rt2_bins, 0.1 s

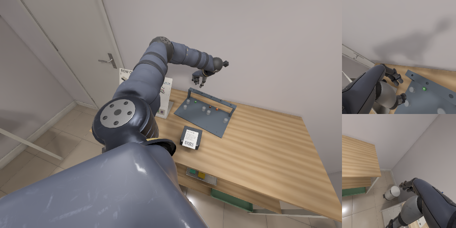R 352 -437 525, 0 0 -100, 100 0 0, 96, tips 15 -12 123, 21 106 124, 4 106 125, -13 107 122, -28 104 102. L 568 577 224, 1 0 -100, -1 -100 0, 26, tips 15 -27 124, 23 -67 125, 6 -68 126, -10 -40 66, -22 -40 59. Base. Head 63 51. Camera 85 68 724, 29 56 -77, 89 -46 0

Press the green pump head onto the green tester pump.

0 128 128 128 128 128 128 0 128 128 128 128 128 128 128 128 128 128 128 128 128 128 128 127 130 128 131 119 132 188 128 128 128 128 128 128 128 128 128 128 128 128 128 128 128 128 128 128 128 128
